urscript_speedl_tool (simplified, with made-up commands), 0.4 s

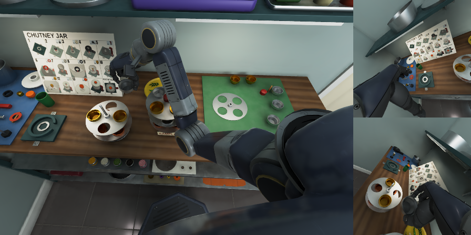R -177 403 401, -11 99 4, -93 -12 35, 33, tips 15 14 124, 15 80 126, 6 44 63, -10 42 56, -22 41 51. L -511 263 207, 0 100 0, 38 0 -92, 96, tips 15 12 123, 21 -106 124, 4 -106 125, -13 -107 122, -28 -104 102. Base. Head -22 57. Camera 656, 0 84 54, 100 0 0

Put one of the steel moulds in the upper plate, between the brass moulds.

right: speedl(in_tool([0.052, 0.199, 0.065, 0.25, 0.01, -0.26]), a=5)
right: rq_move(208)
right: set_thumb([0.000, 0.000, 0.000])
right: set_index([0.000, 0.000, 0.000])
right: set_middle([0.000, 0.000, 0.000])
right: set_ring([0.000, 0.000, 0.000])
right: set_little([0.000, 0.000, 0.000])
left: speedl(in_tool([0.000, 0.000, 0.000, 0.00, 0.00, 0.00]), a=5)
left: rq_move(0)
left: set_thumb([0.000, 0.000, 0.000])
left: set_index([0.000, 0.000, 0.000])
left: set_middle([0.000, 0.000, 0.000])
left: set_ring([0.000, 0.000, 0.000])
left: set_little([0.000, 0.000, 0.000])
set_base([0.000, 0.000, 0.000])
set_head([0.00, 0.00])
